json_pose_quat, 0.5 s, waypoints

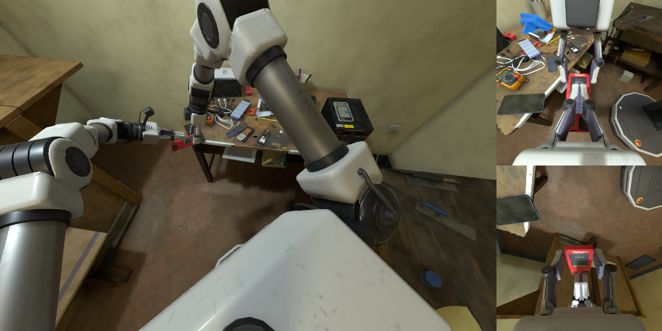R 637 -155 210, 9 33 -94, -97 26 0, 49. L 650 -104 231, -22 -83 -51, -97 26 0, 0. Camera 113 -43 739, 43 -32 -84, -60 -80 0
{"right": {"position": [0.637, -0.155, 0.210], "rotation": [0.138, -0.599, 0.782, 0.105], "gripper": 0.049}, "left": {"position": [0.650, -0.104, 0.231], "rotation": [0.393, 0.528, -0.689, 0.304], "gripper": 0.000}}

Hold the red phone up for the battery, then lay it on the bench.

{"right": {"gripper": 0.039}, "left": {"position": [0.651, -0.097, 0.232], "rotation": [0.394, 0.528, -0.689, 0.303]}}
